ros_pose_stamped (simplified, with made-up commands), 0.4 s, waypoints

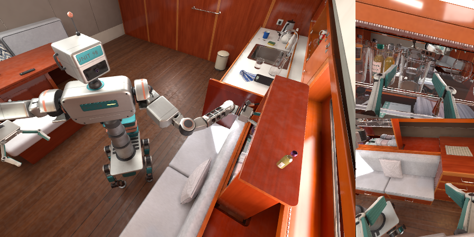R 385 -274 139, 43 65 -63, 88 -46 13, 144. L 434 1017 70, 71 70 0, 70 -71 -1, 95. Camera 914 286 842, -63 17 -76, 23 97 3
right_pose: {position: {x: 0.3847, y: -0.2735, z: 0.1390}, orientation: {x: -0.756, y: -0.492, z: -0.397, w: 0.172}}
right_gripper: {position: 0.1439}
left_pose: {position: {x: 0.4344, y: 1.0167, z: 0.0704}, orientation: {x: -0.655, y: -0.267, z: -0.653, w: 0.270}}
left_gripper: {position: 0.0947}

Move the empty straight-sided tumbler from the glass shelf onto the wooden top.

right_pose: {position: {x: 0.3848, y: -0.2736, z: 0.1390}, orientation: {x: -0.756, y: -0.492, z: -0.397, w: 0.172}}
left_pose: {position: {x: 0.4570, y: 1.0317, z: 0.0653}, orientation: {x: -0.655, y: -0.268, z: -0.653, w: 0.271}}
